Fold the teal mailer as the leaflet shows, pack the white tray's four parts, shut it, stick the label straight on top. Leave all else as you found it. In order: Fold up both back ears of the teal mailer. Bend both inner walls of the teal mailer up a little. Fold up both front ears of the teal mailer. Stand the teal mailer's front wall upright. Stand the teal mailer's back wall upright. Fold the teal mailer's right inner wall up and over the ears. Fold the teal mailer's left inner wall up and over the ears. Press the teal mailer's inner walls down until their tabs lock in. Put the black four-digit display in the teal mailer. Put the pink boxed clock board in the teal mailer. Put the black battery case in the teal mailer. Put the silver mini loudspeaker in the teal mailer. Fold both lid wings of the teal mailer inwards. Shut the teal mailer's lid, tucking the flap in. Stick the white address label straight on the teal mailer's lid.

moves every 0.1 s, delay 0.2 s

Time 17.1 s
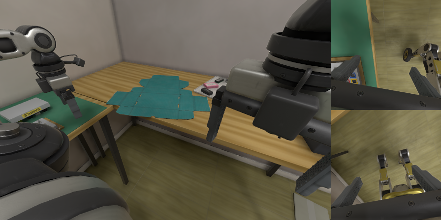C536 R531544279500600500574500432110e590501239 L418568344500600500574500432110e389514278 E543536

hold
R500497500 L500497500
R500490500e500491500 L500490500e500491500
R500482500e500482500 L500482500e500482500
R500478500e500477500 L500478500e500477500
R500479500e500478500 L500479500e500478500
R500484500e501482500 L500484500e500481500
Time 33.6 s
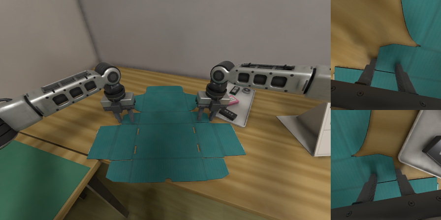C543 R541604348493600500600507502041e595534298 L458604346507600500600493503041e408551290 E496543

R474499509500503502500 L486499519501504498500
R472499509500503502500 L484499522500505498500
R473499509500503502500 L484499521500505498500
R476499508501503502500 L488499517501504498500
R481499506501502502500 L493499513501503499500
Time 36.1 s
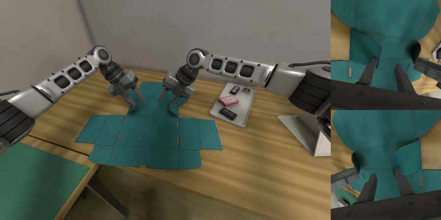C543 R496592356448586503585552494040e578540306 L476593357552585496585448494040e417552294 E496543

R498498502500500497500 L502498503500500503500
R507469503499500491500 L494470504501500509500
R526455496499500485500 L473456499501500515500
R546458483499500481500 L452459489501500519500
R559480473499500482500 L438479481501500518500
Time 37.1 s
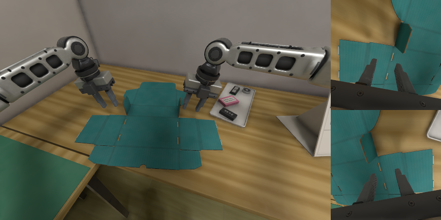C543 R527586341480598502598520494040e594528299 L443586347520598499598480493040e400544287 E496543

R539533475 L460532482500500506500
R520535486 L480535489
R507523495499499499500 L493523496
R501508498 L498508499
R499500500500500500500
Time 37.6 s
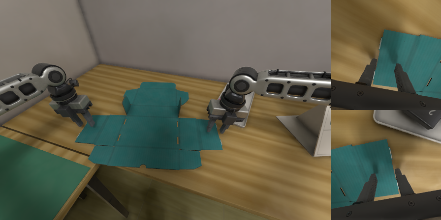C543 R548602328491600501599509494040e609532286 L421602337509600499599491493040e386548271 E496543

R500500500
R500501500 L500501500
R500505500 L501504500500500501500
R498508501 L502508499
R495506502 L506506499
R491501501 L509501500
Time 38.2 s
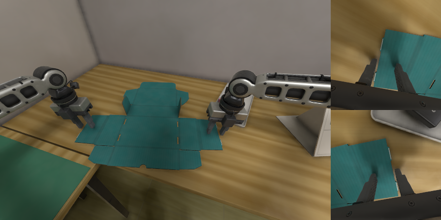C543 R547603328491600501599509494040e609533287 L421603337509600500599491494040e386549272 E496543

R491498501 L510497500
R492493501 L509493500
R490486501 L510486500
R488481500 L513482500
R484477500 L517479499
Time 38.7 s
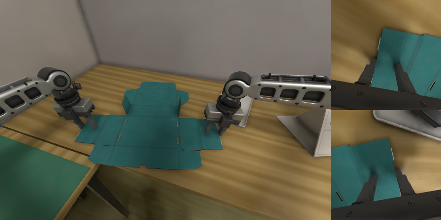C543 R546604329493600500600507493042e607533288 L422603336506600499600494494042e387549272 E496543

R480476501 L521478499
R474478501e488489510 L527480499e504498505
R470482501 L531483498e507495510
R468489501 L533489498e508495511
R472493501 L529494498e508500509
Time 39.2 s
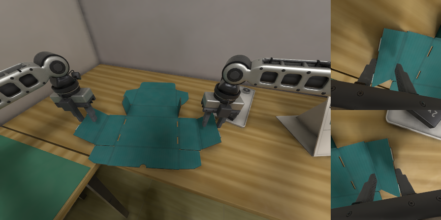C543 R539590330494600501600506493042e603527293 L429590337506600500600494495042e389545277 E496543

R485490499 L516491497e503498504
R497486492 L502487493
R498491474 L499491474
R491505455 L504504455
R486522446 L507522444
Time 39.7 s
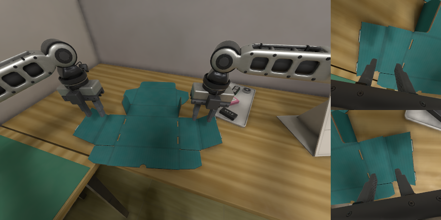C543 R531583327492600501599508493040e601524294 L437583333508600500600492494040e388542276 E496543

R486533447e498511502 L507533446
R491540463 L505540462
R495539483 L503540482
R499526496 L501526495
R500510499 L500509499
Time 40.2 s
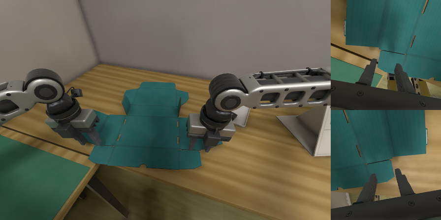C543 R526598304491600501599509494040e601532295 L440598310508600500599492493040e380548263 E496543

hold
hold
R499504501 L500505501
R498507502 L501508500
R495506501 L506507500
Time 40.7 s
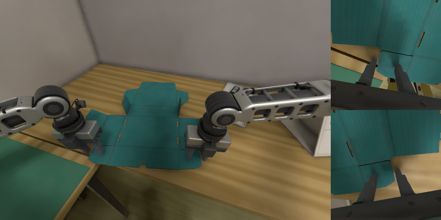C543 R525603303491600501599509494040e600533295 L440602309508600500599492493040e380549262 E496543

R492501500 L509501500
R492497500 L509497500
R493492501 L508493500500500498500
R491485501500500504500 L510486499500500496500
R489480501500499507500 L512480499500501493500
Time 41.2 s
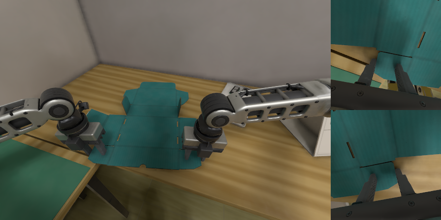C543 R524604304493600501600507493042e598533296 L441604309506600499600493494042e381550264 E496543

R485476501500499510500 L516476499500501489500
R481474501501500514500 L520475498499501486500
R475475501501500518500e511496493 L526476498499501483500
R470478502501499521500e509500494 L531479498499501480500
R464484502501499521500e503505498 L537485497499501479500
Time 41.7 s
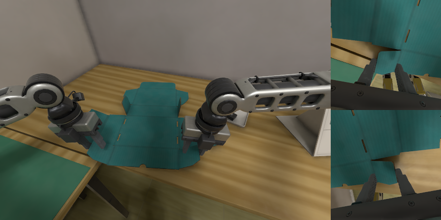C543 R519592304481598501598519493042e601530294 L445592309519598499598481494042e380547263 E496543

R461492502501500519500 L540493497498500481500
R459503502500500514500 L541504497498500485500e508512508
R460513502500500510500 L540514497499501489500e510513510
R465524502500500507500 L535524498499501492500
R472531502500500506500 L529530498499500494500
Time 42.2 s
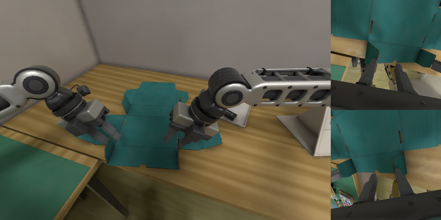C543 R503584305454589503589546494039e599532296 L462584308545589498589455495039e382549265 E496543

R481532501501500505500 L520531499500500496500
R490527500 L511527499
R499500502500500497500 L501500501500500502500
R507472506499500492500 L494473504500500507500
R522457516499500487500e499461504 L479457510501500513500
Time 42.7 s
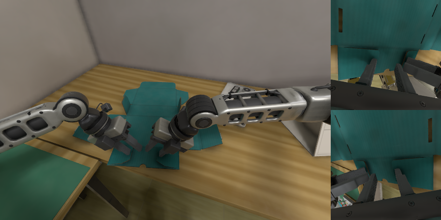C543 R490598306447585504585553495040e590541301 L475598307553585497585447494040e387557269 E496543

R532458524501497484536 L467454512502502517540
R518471529509485489500 L467469509505515516540
R496487530517472497500 L474485503507531513540e502482508
R476499528522462503500 L482497498507541510517e504489507
R465505526524458507500 L487501497508546508500
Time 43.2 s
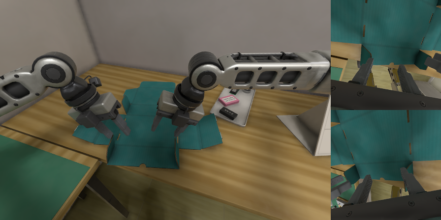C543 R499580317464593505593535511076e589527302 L462580311530595496593470479080e388545275 E496543

R460507524525457508500 L490504496508548507500
R460506523525457508500 L491505495508548507500
R461505522525457508500 L492506496508547507500
R463507520524459508500 L492508497508545507500
R464518517519466507500 L493515497507539506500
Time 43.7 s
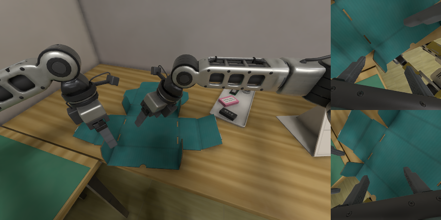C543 R480583330447584510550522583076e578536306 L456582309511599493547489412087e390544278 E496543

R465529513514476505500e469523504 L493523497505531505500
R471534507508487503500 L495530498503519503500e497508494
R479533503 L498533499e499509495
R489522501 L500522499
R496509500 L500509499
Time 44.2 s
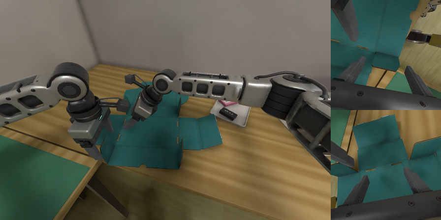C543 R463595337436577504506500600076e564547308 L453593308500600500494500400087e389548275 E496543

hold
L500500500
R500501501
R499509501 L500500501
R497518501 L500500502
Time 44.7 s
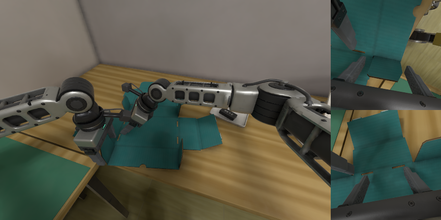C543 R461599337436577504506500600076e562548308 L453597307500600500494500400087e389548275 E496543

R498518501 L500499507
R500514500 L499498513
R500515500 L498495516
L499490516
L499487518502500500500
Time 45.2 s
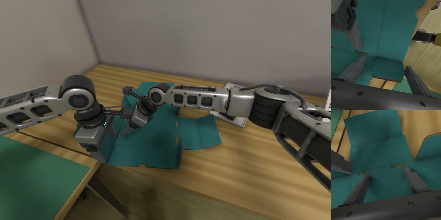C543 R460603338435576504507500600076e561551308 L452596311500600500494500400088e390548277 E496543

L499487520505500499500
L500488522507500499500
L500488522507499499500
L501490525506499500500
L502493528505500500500
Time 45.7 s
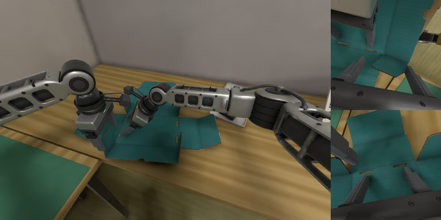C543 R460603338434575504507500600076e561551308 L452589318500600503493503400088e391545280 E496543

R498513499 L502498529504500497500
R498511499 L502503528502500494500
R498509499 L502508526500499493500
R498508499 L502512524498500493500
R498506499 L502514519496500495500
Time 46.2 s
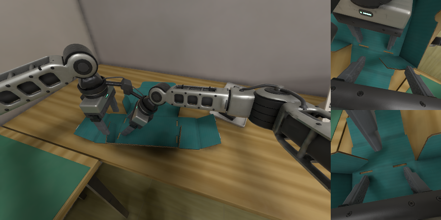C543 R460603338435576504507500600076e561551308 L453585329504600506494507400087e394544283 E496543

R499503499500500499460 L501515513495500498500
R505491498500500499460
R512475498500500499462 L499510502
R517457496e521474503 L499508500
R520451489500500499500e523469502 L499508499
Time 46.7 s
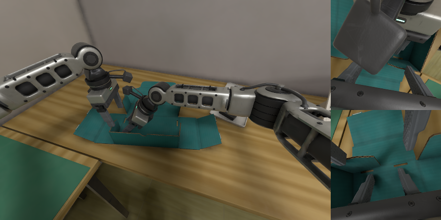C543 R461602337436577504506500600037e562550307 L455587337511599498494499400086e399545286 E496543

R515460472499500495500
R507476455499500492500
R500493453
R497503463500499497500
R497506479
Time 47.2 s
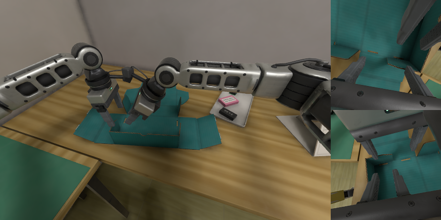C543 R469581323442581504507500600030e572535308 L455587337511599499494499400086e399545286 E496543

R498503492
R499501499499500500500
hold
hold
R499501503500501500500
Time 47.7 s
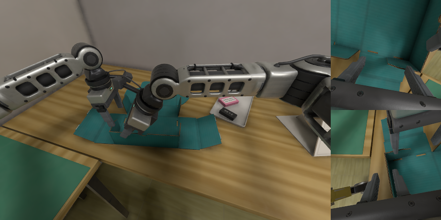C543 R468582315443582504506500600030e571535308 L454587337511599499494499400086e399545286 E496543

R497502505500502500490
R492511505e491501502
R487522503 Le498502498
R485526502
R486523501
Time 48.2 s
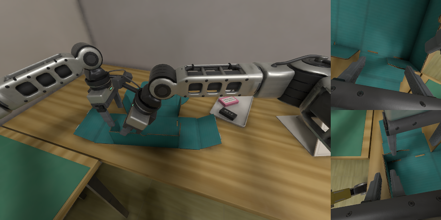C543 R466584317443582505508500600020e569534309 L454587337511599499494499400086e399545286 E496543

R492517501
R497509501500500500480
R499504501
R500503501
R500504501
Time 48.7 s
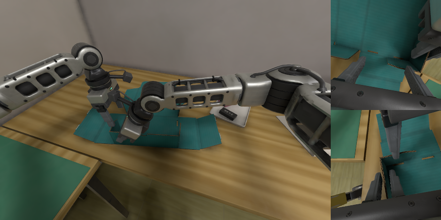C543 R461594317443582504508500600002e563540309 L454587337511599499494499400086e399545286 E496543

R500506501
R500508501
R500510501 L499507500
L500495506
L501482515
L502480535501501503500
L503490552501501507500
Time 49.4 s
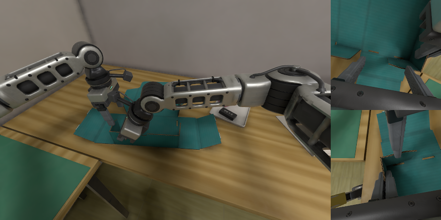C543 R461594317443582505508500600003e564540309 L455584340511599499494500400087e401543288 E496543

L503509556501501507500
L502524549501501506500
L500535531501501504500
L500537513
L499528502
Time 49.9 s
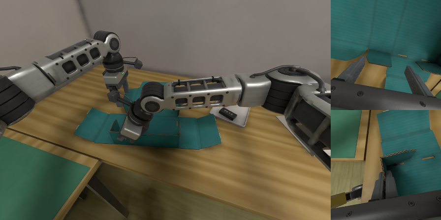C543 R461594317443582505508500600003e563540309 L456589363501600499492499400087e423540299 E496543

L499514499
L499504495
L498500491e487500496
L497495489e485497496
L496491486
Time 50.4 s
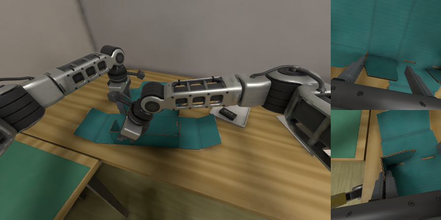C543 R461594317443582505508500600003e564540309 L456596362500600501492501400088e421544298 E496543

L497489483496500500500
L497490481494500501500
L497492480492500501500
L497493479492500501500
L498495476492501501500
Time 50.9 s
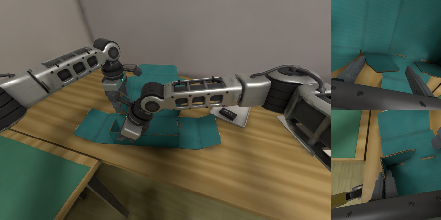C543 R461594317443582504508500600003e563540309 L454589355500600499493499400088e414541296 E496543

L499497474493501501500
L499501473494500500500
L499504473
L499507475
L500509478
